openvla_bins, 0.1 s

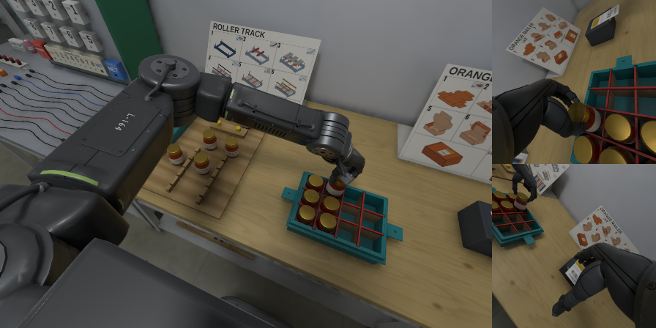R 507 177 294, 0 61 79, 14 -78 61, 81, tips 13 -10 103, 18 89 104, 3 90 105, -11 90 102, -24 88 86. L 247 36 563, 0 62 79, -93 29 -23, 33, tips 13 -15 105, 21 -61 105, 5 -62 105, -9 -36 47, -18 -35 43. Base. Head 23 52. Camera 584, 0 -61 -79

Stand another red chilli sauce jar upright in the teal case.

128 128 128 128 128 128 255 128 128 128 128 128 128 128 128 128 128 128 128 128 128 128 128 132 133 128 128 128 60 128 128 128 128 128 128 128 128 128 128 128 128 128 128 128 128 128 128 128 128
